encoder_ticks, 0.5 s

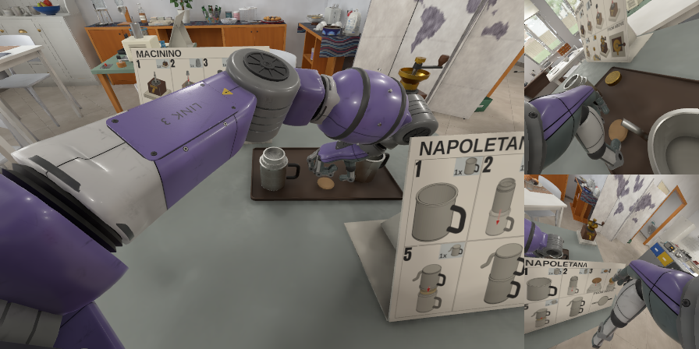R joints 140 52 -52 112 -93 115 -125, 447 -213 379, 0 0 -100, 100 0 0, 96, tips 15 -12 123, 21 106 124, 4 106 125, -13 107 122. L joints 126 10 -110 58 85 -108 150, 598 146 34, 0 0 -100, 26 -97 0, 34, tips 15 -13 110, 15 -81 111, 7 -43 74, -10 -40 66. Torso joints 329. Base. Head 37 43. Camera 179 50 414, 58 44 -69, 60 -80 0
3644,2642,1461,3324,989,3359,628,96,15,-12,123,21,106,124,4,106,125,-13,107,122,3478,2164,796,2710,3013,824,3757,34,15,-13,110,15,-81,111,7,-43,74,-10,-40,66,329,0,0,2048,2469,2542

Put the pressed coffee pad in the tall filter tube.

3645,2642,1461,3324,989,3359,628,96,15,-12,123,21,106,124,4,106,125,-13,107,122,3458,2160,793,2700,3002,838,3758,34,15,-12,110,16,-81,111,7,-43,75,-10,-40,67,329,0,0,2048,2469,2542
